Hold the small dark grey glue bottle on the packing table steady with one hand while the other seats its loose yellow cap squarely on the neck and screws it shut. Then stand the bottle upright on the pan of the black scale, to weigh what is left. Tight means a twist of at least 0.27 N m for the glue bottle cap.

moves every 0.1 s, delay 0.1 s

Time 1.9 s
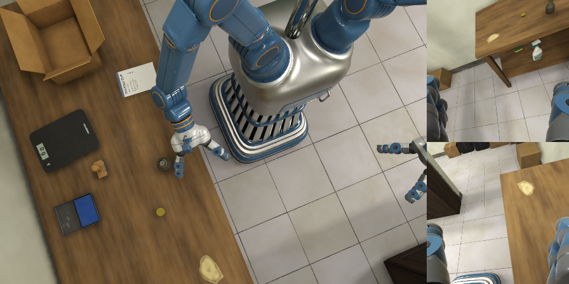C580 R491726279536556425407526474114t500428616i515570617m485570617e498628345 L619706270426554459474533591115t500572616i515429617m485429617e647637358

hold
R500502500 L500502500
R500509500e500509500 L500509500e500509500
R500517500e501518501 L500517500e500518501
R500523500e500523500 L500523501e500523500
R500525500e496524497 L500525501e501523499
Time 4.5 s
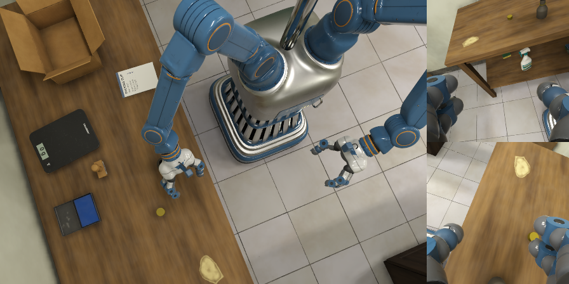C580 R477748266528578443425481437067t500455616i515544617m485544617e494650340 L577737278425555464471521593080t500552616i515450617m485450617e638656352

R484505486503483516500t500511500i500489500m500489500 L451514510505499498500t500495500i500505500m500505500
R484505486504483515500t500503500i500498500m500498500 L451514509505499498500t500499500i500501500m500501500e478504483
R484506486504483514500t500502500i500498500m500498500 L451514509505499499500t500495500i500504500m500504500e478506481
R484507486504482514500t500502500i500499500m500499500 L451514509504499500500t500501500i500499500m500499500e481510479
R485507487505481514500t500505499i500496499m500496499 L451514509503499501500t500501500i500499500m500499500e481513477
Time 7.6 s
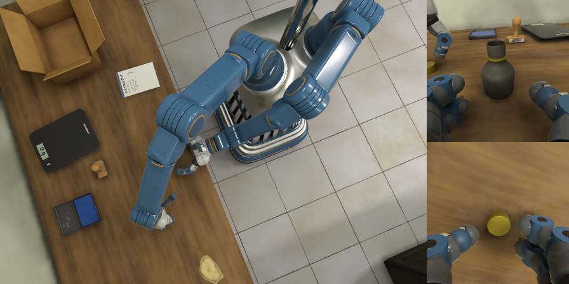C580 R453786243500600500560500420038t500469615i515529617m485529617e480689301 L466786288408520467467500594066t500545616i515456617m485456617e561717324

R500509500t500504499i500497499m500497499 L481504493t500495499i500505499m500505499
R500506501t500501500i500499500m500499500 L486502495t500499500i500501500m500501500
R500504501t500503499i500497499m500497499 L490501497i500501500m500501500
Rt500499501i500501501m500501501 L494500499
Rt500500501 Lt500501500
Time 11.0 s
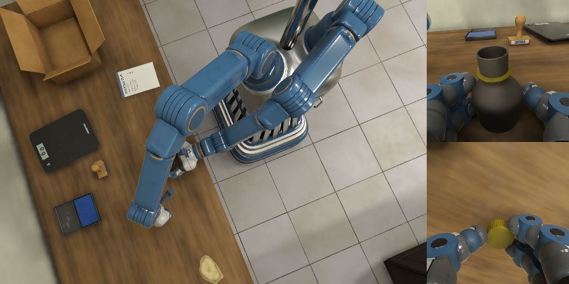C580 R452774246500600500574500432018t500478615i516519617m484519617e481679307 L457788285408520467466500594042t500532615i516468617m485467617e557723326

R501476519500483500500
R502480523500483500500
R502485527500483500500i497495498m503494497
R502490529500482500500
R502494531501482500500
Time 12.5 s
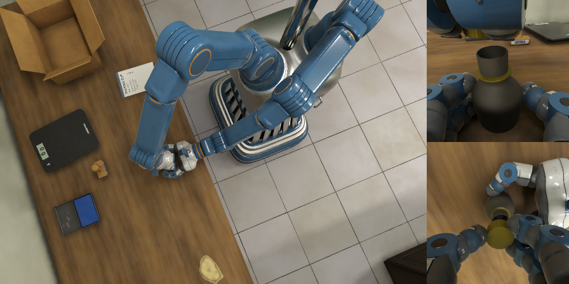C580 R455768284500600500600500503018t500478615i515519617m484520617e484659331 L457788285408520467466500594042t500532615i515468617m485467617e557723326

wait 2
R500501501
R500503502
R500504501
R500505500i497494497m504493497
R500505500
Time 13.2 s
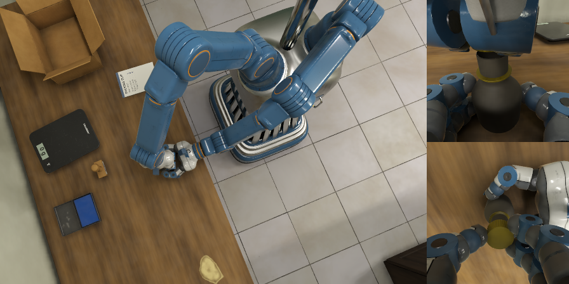C580 R455769284500600500600500503018t500478615i515519617m484520617e484660330 L457788285408520467466500594042t500532615i515468617m485467617e557723326

R500505500
R500505500
R500505500
R500505501
R500505501
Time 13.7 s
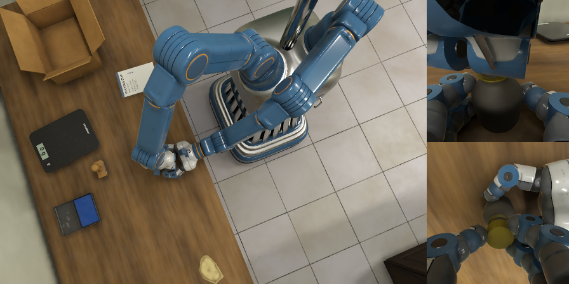C580 R455772284500600500600500503018t500478615i516519617m485520617e483661329 L457788285408520467466500594042t500532615i515468617m485467617e557723326

Li497506498m502507498
hold
hold
R500501500500511500500t500512494i496491496m504490495 Lt500489496i498509497m502511497
R500502501500525500500t500517490i497486493m503485492 Lt500483493i498514495m502516495
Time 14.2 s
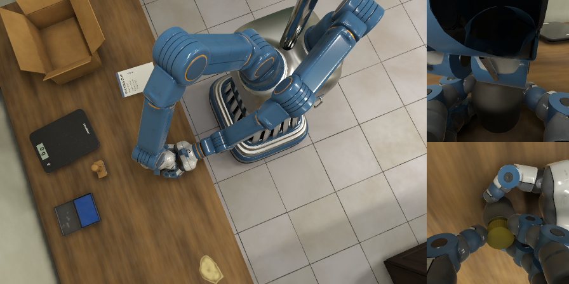C580 R455773284500600500600500497018t500478615i516519617m485519617e483661329 L457788285408520467466500594042t500532615i515469617m485467617e557723326

R500502501500539500500 Lm502516494
R501501501500549500500i496486492 Lt500482493i497515495m502517494
R501501501500553500500i495487492m504485491
R501501501500555500500
R501501501500555500500e502499497 Li497514494
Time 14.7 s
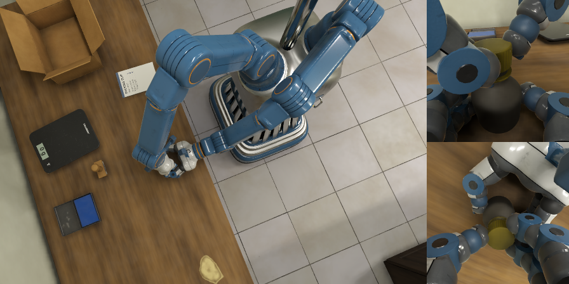C580 R456773285500600500561500420016t500480615i517517617m485519617e485661327 L457788285408520467466500594041t500532615i516469617m485467617e557723326

R501501500500554500500
R501501500500554500500
R502501500500554500500
R502501500500554500500i494488493m504485492
R501501499500554500500
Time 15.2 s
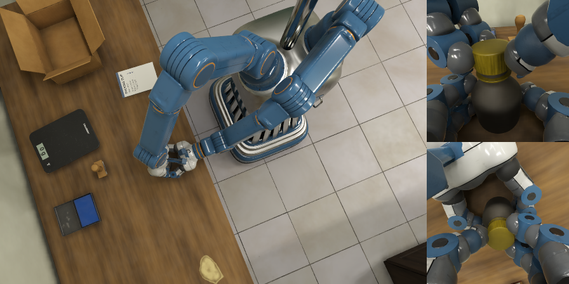C580 R456774285500600500463500407016t500480615i517517616m485519617e487660324 L457788285408520467466500594041t500532615i516470617m485467617e557723326

R501501499500554499500
R501501499500554499500
R500501498500554500500
R500501498500554500500
R500501498500554500500
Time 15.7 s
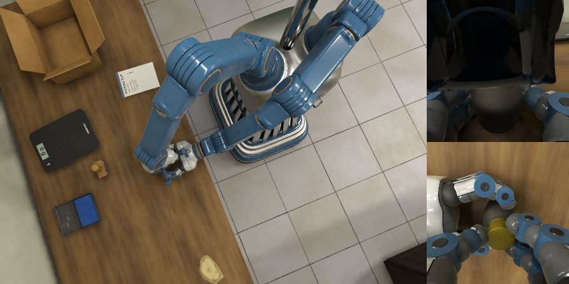C580 R456774284500600500401500483016t500480615i517518617m485519617e490660321 L457788285408520467466500594041t500532615i516469617m485467617e557723326

R500501498500554500500
R500501498500554500500i493487493m505485492
R499501499500554500500
R499501499499553500500e505502494
R499501499499551500500
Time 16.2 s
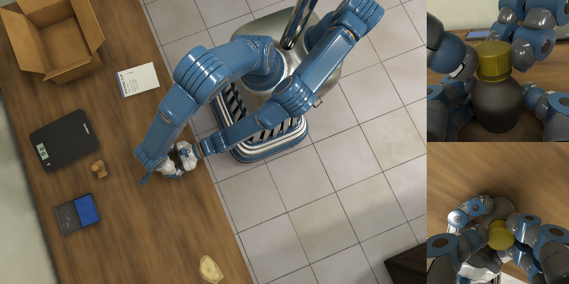C580 R456774284500600500434500575016t500480615i516518617m484519617e494661317 L457788285408520467466500594041t500532615i516469617m485467617e557723326

R499501500500548500500
R499501499500543500500
R499501499500538499500 L500500500
R499501500499534499500i491488493m504484491
R499501500499530500500
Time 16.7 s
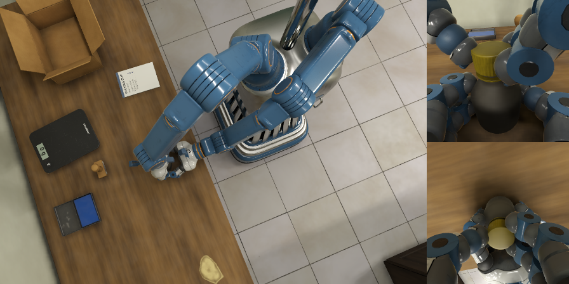C580 R456774284500600500505500600016t500480615i519516616m488520617e498662313 L457788285408520468467500594041t500531615i516469617m485467617e557723326

R498501500500526500500
R498501500500522500500i487490493m500482490
R499501500500518500500 Lt500484494i495515494m501518493
R499501500500511500500i486492495m498481490
hold
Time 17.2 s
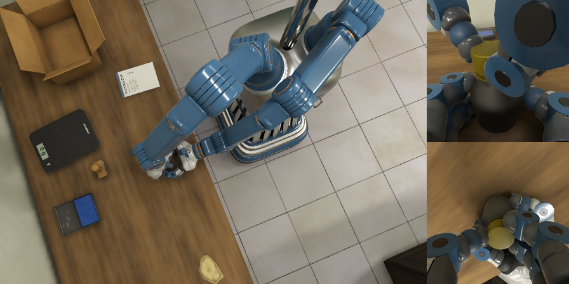C580 R456774284501600500539500592016t500480615i520514615m490522618e500662310 L457788285407520468467500595040t500531615i516469617m485467618e558723326

hold
Rt501512493i490494496m498485492 Lt500488496i498512496m501514495
Rt500504498i498498499m499494498 Lt500496499i499504499m500505499
Rt500499500i500501500m501500500 Lt500501500i500499500m500499500
Rt500499500i500502500m500501500 Lt500501500m500499500
Rt500498500i499503500m500501500 Lt500502500i499498500m500499500
Rt500498500i498503500m499502500 Lt500502500i499498500m500498500
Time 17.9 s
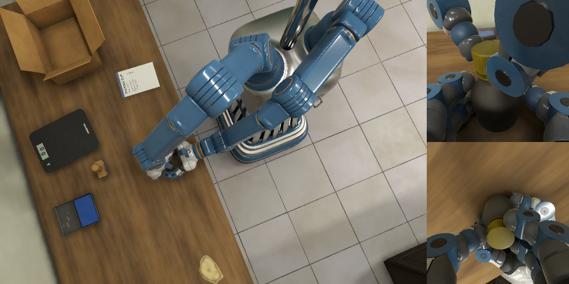C580 R456774283500600500540500591019t500477615i522515615m490524618e500662310 L457788285408520467467500594045t500533615i517467618m486464618e558723326

R500500501t500494500i498509501m499505500 Lt500506500i499494499m500495499
Rt500491500i497513501m497506499 Lt500511500i499492499m500493499
Rt500493501i495511502m496505500 Lt500509500m499495499
Rt500497501m497502500 Li499495500
Rm498501500
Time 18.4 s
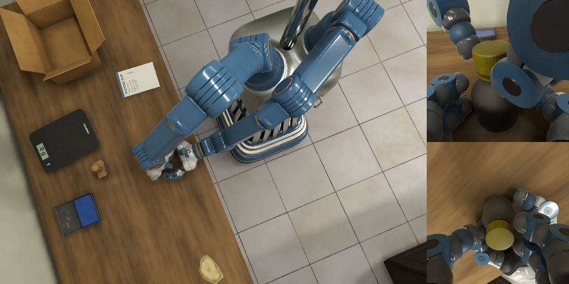C580 R456774284500600500541500591036t500470616i517527617m486529618e500662310 L457788285408520467466500594061t500542615i516459617m485459617e557723326

hold
Rm499500500
hold
Lt500500501
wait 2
R500493500500498500500 L511498503t500506500i500494500m500494500
R500485501499493500500 L523496506t500509500i500491500m500491500
R500482502497482501500 L533492507
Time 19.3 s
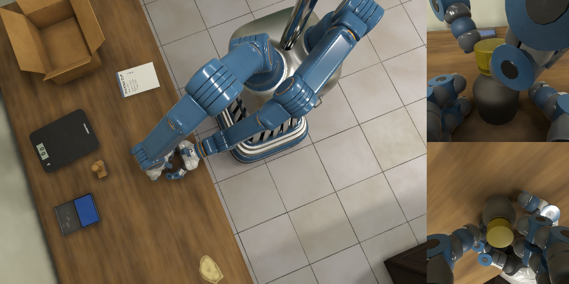C580 R455771284500600499536500593036t500470616i516528617m485529618e500660313 L462787286408520467466500594070t500547616i515455617m485455617e560719324

R500483503494472501500t500497500i500503500m500502500 L538489506t500505500
R500484503490469501500t500492500i500508500m500508500 L540487503500500499500
R499485504486469502500t500487500i500514500m500513500 L540484500501500497500
R499486506485469503500t500483500i500518500m500517500 L540481497502500494500
R499487508485469505500m500514500 L539480494503500491500
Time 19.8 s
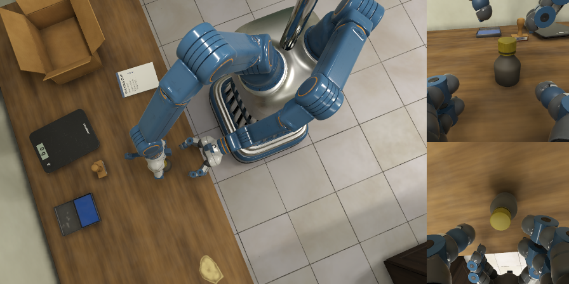C580 R455763286502598480481520596056t500460616i516539617m485539618e495653330 L484780287409525467466500594079t500552616i515450617m485450617e573702320

R499489509485470507500 L538479492504500490500
R499491511485471508500 L537478491504500490500
R498494513485472509500 L534477490504501490500
R498498514485473510500 L532477488503500491500
R499501513485474511500 L531477487503500491500e535475505
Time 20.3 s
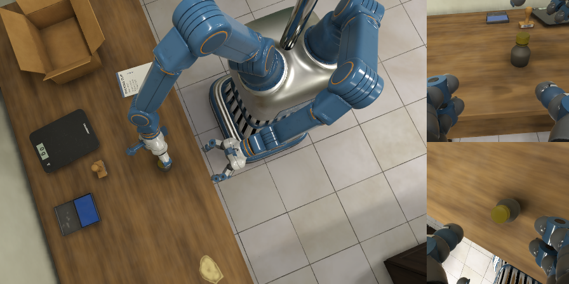C580 R455759292505589455432536563074t500451616i516548617m485548618e494650341 L503768283415543469466500594080t500552616i515450617m485450617e589682323

R498503512485475513500 L530477487504500491500
R498506511485475515500 L528479488503500492500
R499509510484475517500 L523481489503501493500
R498511508483476519500 L517485491502501494500
R499513506483477520500 L514489492501500496500
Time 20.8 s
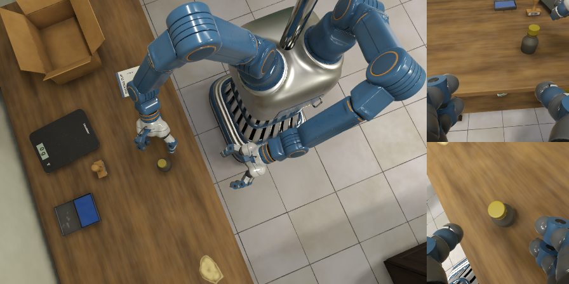C580 R454763298508574433404524515074t500451616i516548617m485548618e487655335 L517757276422556472466500594080t500552616i515450617m485450617e608676324

R499514504484480519500 L508494496e512500500
R499514503487485516500 Le502498501
R500513502492490510500 L499499501500500500500
R500512501496495505500
R501508500
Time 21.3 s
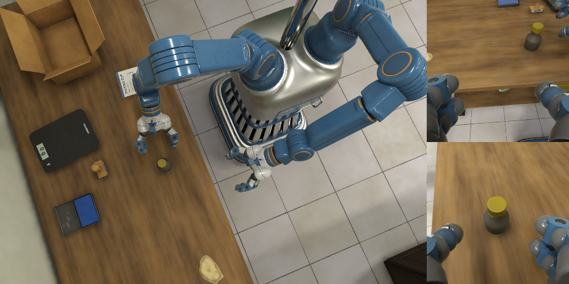C580 R453770299510561422401500488074t500451616i516548617m485548618e477666327 L519755275423557472466500594080t500552616i515450617m485450617e611675324

R500503500500500500500
hold
hold
R501505499t500503500i500496500m500497500
R501512497t500504500i500495500m500495500
R501518492t500504500
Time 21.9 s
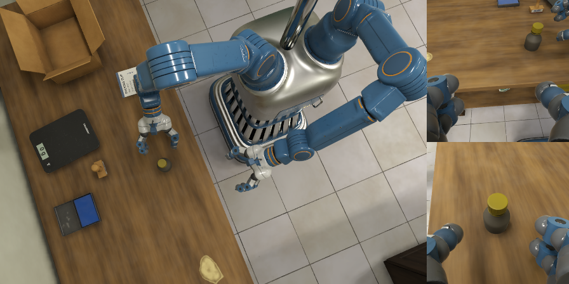C580 R454773299510561422401500488072t500452616i516547617m485547618e475669325 L519755275423557472466500594080t500552616i515450617m485450617e611675324

R502522488t500504500i500496500m500495500
R503522485m500498499
R503520483m500498500
R503516483t500503499i500497500m500497499
R502512485t500508498i500494499m500494499
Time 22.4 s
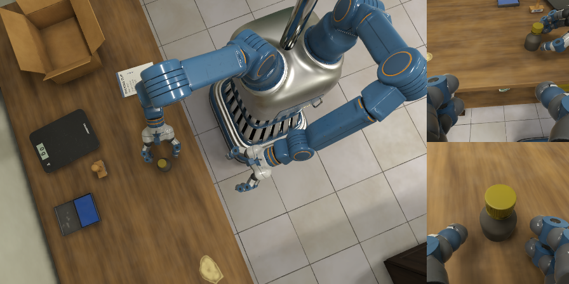C580 R455784291510561422401500488063t500456616i516543617m485542617e472679317 L519755275423557472466500594080t500552616i515450617m485450617e611675324

R501508488t500501500i500499500m499500500
R501505491t500499500m500501500
R501502495
hold
hold
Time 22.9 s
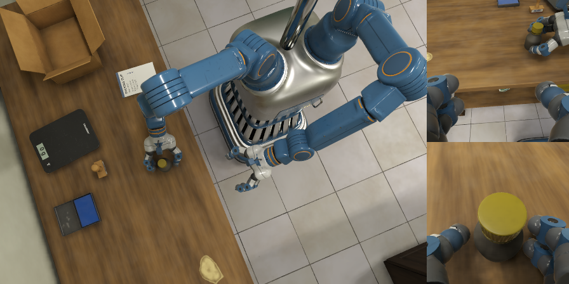C580 R456787286510561422401500488061t500458616i516541617m485541617e472681315 L519755275423557472466500594080t500552616i515450617m485450617e611675324

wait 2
Rt500503500i500497500m500497500
Rt500505500i500495500m500495500
hold
Rt500505500i500495500m500495500
Rt500505500i500495500m500496500
Rt500505500i500495500m500496500
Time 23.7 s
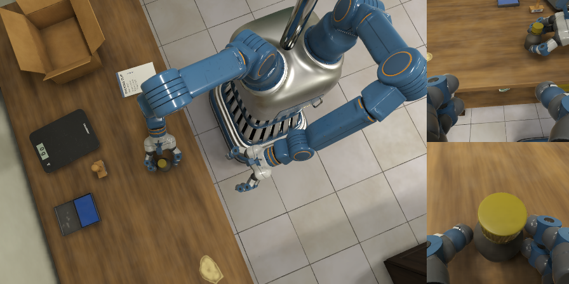C580 R455787286510562422401500488050t500463616i516535617m485536617e472681315 L519755275423557472466500594080t500552616i515450617m485450617e611675324

Rt500504500i500495500m500496500
Rt500504500i500495500m500496500
Rt500499500i499500500m500496500
Rt500501500i500499500m500499500
Rt500504499i500497499m500498500
Rt500508498i500494498m500496499
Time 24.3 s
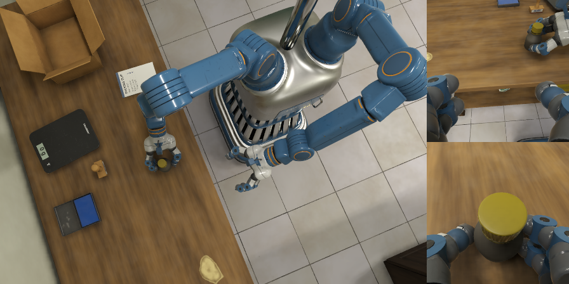C580 R455787286510562422401500488044t500466616i516532617m485533617e472681315 L519755275423557472466500594080t500552616i515450617m485450617e611675324

Rt500509497
Ri500493498m500494498
hold
hold
Rt500507498
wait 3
R496491505501502500500
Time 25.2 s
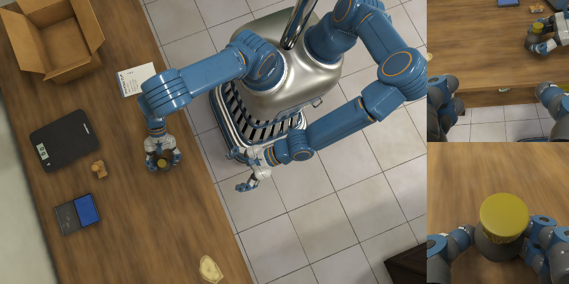C580 R455787286510562422401500488042t500467615i516532617m485532617e472681315 L519755275423557472466500594080t500552616i515450617m485450617e611675324

R491481510501505500500
R482475516502510499500
R471475519504514499500
R463479519504516499500
R459484518503517500500
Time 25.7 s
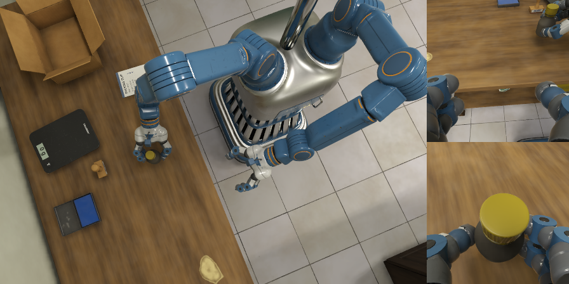C580 R443776294495566425400501508042t500467615i516532617m485532617e476670323 L519755275423557472466500594080t500552616i515450617m485450617e611675324

R457490517503518500500
R456493516502518500500
R455495514501518500500
R454497514501518501500
R454498514501518501500
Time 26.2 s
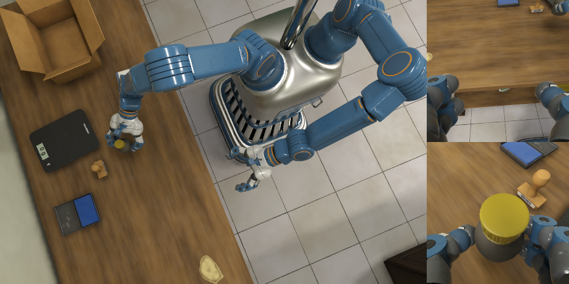C580 R419772302470568433409501541042t500467615i516532617m485532617e474670325 L519755275423557472466500594080t500552616i515450617m485450617e611675324

R454499513500518501500
R454501512500517501500
R454502511499517502500
R454503510499518502500
R454504509498518502500
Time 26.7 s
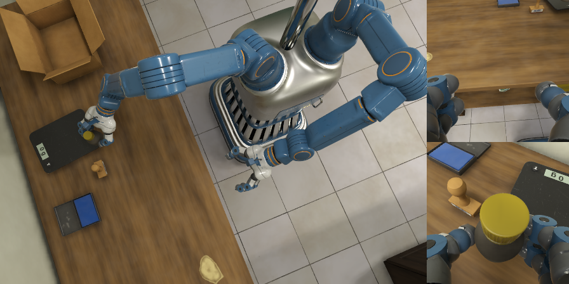C580 R393773309449567446427500569042t500467615i516532617m485532617e469678323 L519755275423557472466500594080t500552616i515450617m485450617e611675324

R454506508498518503500
R455509506498517504500
R461511502498514503500
R470511499498510502500
R479510498
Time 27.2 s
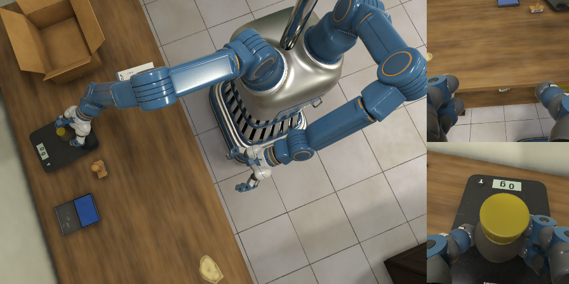C580 R371778311433562460449500586042t500467615i516532617m485532617e462691320 L519755275423557472466500594080t500552616i515450617m485450617e611675324

R486508497
R493505498500501501500
hold
hold
hold
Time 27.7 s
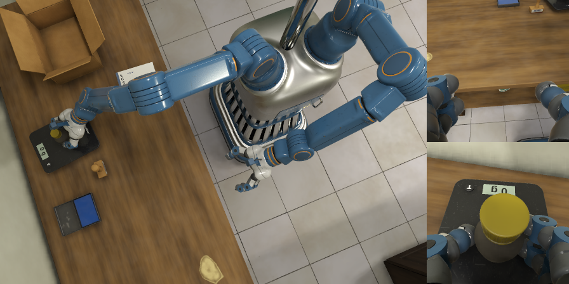C580 R367781310432562461451500587042t500467615i516532617m485532617e460695320 L519755275423557472466500594080t500552616i515450617m485450617e611675324

R500500500
R500502500
R500503500
R500504500
R500505500
R501504500
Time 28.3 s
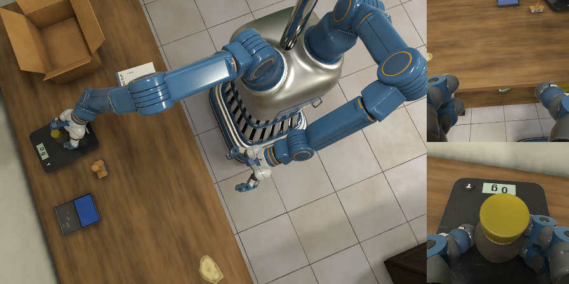C580 R367782310432562461450500587042t500467615i516532617m485532617e460697319 L519755275423557472466500594080t500552616i515450617m485450617e611675324

R501503500
R500504500
R500500500
hold
hold
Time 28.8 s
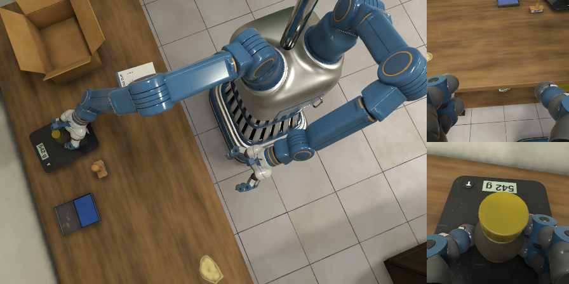C580 R367783310431562461451500587042t500467615i516532617m485532617e460697319 L519755275423557472466500594080t500552616i515450617m485450617e611675324

hold
hold
hold
Rt500506499i499494499m501495499
Rt500503499i499498499m500498499
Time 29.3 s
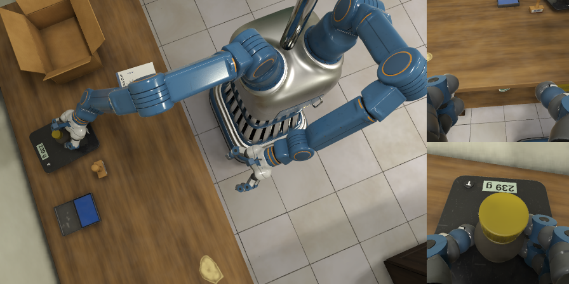C580 R367783310431562461450500587042t500467615i516532617m485532617e460697319 L519755275423557472466500594080t500552616i515450617m485450617e611675324

Rt500499500i500501500m500501500
hold
Rt500498500i500502500m500502500
Rt500498500i500502500m500502500
Rt500495500i500505500m500505500
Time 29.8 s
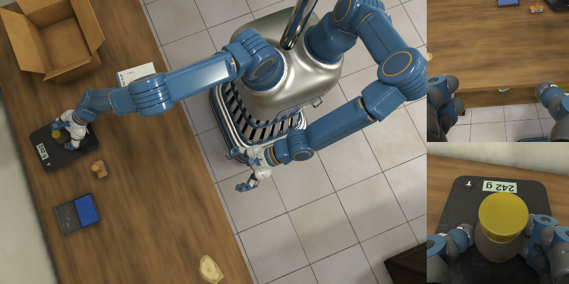C580 R367783310431562461450500587046t500465616i516534617m485534617e460697319 L519755275423557472466500594080t500552616i515450617m485450617e611675324

Rt500492500i499508500m500507500
hold
hold
hold
Ri500501500
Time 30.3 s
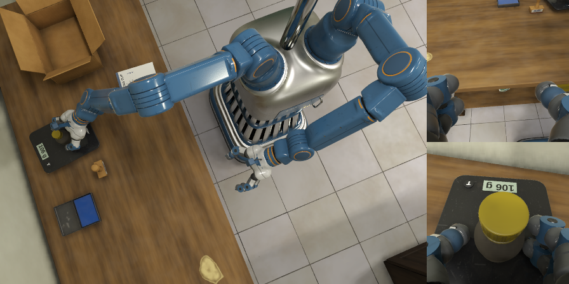C580 R367783310432562461450500587060t500458616i515541617m485540617e460697319 L519755275423557472466500594080t500552616i515450617m485450617e611675324

R500499501t500498500i500502500m500502500
R506497505t500493500i500507500m500507500
R515494509t500488500i500512500m500513500
R524488513t500487500i500513500m500513500
R530480516
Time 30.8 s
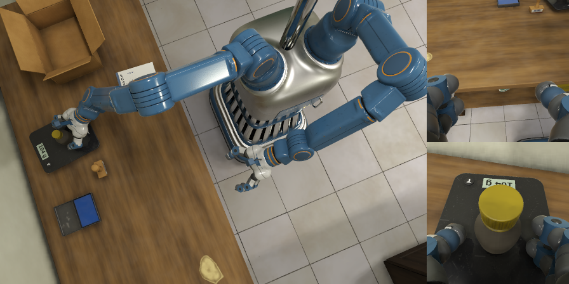C580 R371781313431562461451500587075t500450616i515548618m485548617e462692319 L519755275423557472466500594080t500552616i515450617m485450617e611675324

R531473518499499501500
R528468516
R523463514499500502500
R519461511499500502500
R515464509499500501500
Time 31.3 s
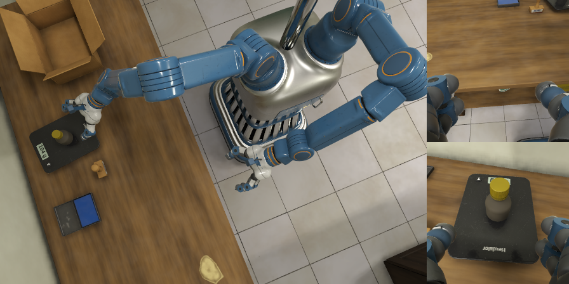C580 R386764321430559460450500587089t500443616i515555617m485555617e473672325 L519755275423557472466500594080t500552616i515450617m485450617e611675324

R510469507499500501500
R506476503
R504483502
R502491502
R501497501
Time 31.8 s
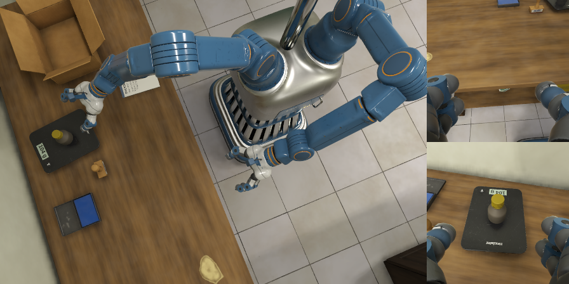C580 R391751324429558459450500587089t500443616i515555617m485555617e479662331 L519755275423557472466500594080t500552616i515450617m485450617e611675324

hold
hold
hold
hold
hold
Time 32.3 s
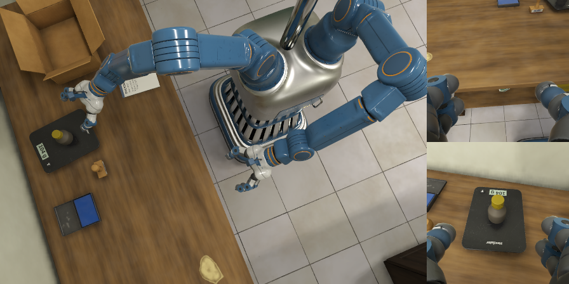C580 R391751324429558459450500587089t500443616i515555617m485555617e479662332 L519755275423557472466500594080t500552616i515450617m485450617e611675324

hold
hold
hold
hold
hold
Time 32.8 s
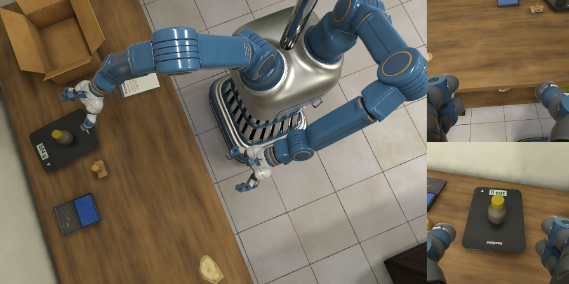C580 R391751324429558459450500587089t500443616i515555617m485555617e479662332 L519755275423557472466500594080t500552616i515450617m485450617e611675324

done
